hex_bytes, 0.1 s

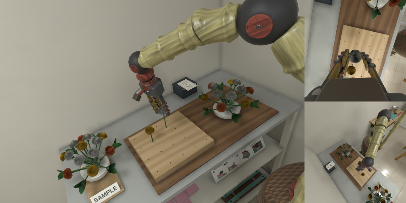R -67 563 688, 15 98 14, 70 0 -71, 43. Base. Camera 761, -12 59 80, 98 20 0

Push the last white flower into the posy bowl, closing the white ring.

9218457D67C47C080EBE8800800800
